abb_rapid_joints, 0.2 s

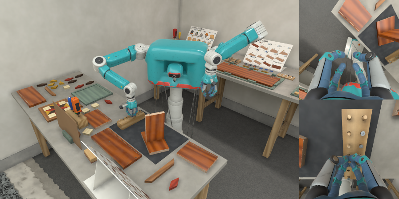R joints 64 63 -88 123 69 -69 -118, 340 -253 73, 0 0 -100, -97 -25 0, 1, tips 0 -7 122, 7 0 122, 0 8 123, -7 0 122. L joints 135 68 -124 118 -55 66 23, 384 241 348, 1 -1 -100, 86 -51 1, 29, tips 0 21 123, 22 0 123, 0 -21 123, -21 0 123. Torso joints 534. Base. Camera 1494 235 967, -81 -25 -52, -28 96 -2
T_ROB_R: MoveAbsJ [63.7,63.0,-87.7,123.0,69.3,-69.4,-117.5], vmax, fine, tool0;
T_ROB_R: g_MoveTo 1.1;
T_ROB_R: Set_thumb [0.0,-6.6,122.1];
T_ROB_R: Set_index [7.5,0.0,122.2];
T_ROB_R: Set_middle [0.0,7.9,122.8];
T_ROB_R: Set_ring [-7.1,0.0,122.3];
T_ROB_L: MoveAbsJ [134.9,68.1,-124.3,117.8,-55.0,65.7,23.1], vmax, fine, tool0;
T_ROB_L: g_MoveTo 29.3;
T_ROB_L: Set_thumb [0.0,21.3,123.5];
T_ROB_L: Set_index [21.7,0.0,123.1];
T_ROB_L: Set_middle [0.0,-21.3,123.0];
T_ROB_L: Set_ring [-21.5,0.0,123.2];
Set_torso [534.0];
Set_base [0.0,0.0,0.0];

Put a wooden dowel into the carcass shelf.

T_ROB_R: MoveAbsJ [67.6,63.4,-85.4,124.6,74.3,-72.4,-117.1], vmax, fine, tool0;
T_ROB_R: g_MoveTo 0.0;
T_ROB_R: Set_thumb [1.0,15.5,105.1];
T_ROB_R: Set_index [-25.3,0.0,91.4];
T_ROB_R: Set_middle [1.0,-26.1,91.8];
T_ROB_R: Set_ring [24.1,0.0,96.1];
T_ROB_L: MoveAbsJ [134.8,68.1,-124.4,117.7,-55.0,65.7,23.1], vmax, fine, tool0;
T_ROB_L: g_MoveTo 29.7;
T_ROB_L: Set_thumb [0.0,21.4,123.5];
T_ROB_L: Set_index [21.3,0.0,122.9];
T_ROB_L: Set_middle [0.0,-22.1,123.0];
T_ROB_L: Set_ring [-21.4,0.0,123.3];
Set_base [0.2,0.0,0.0];
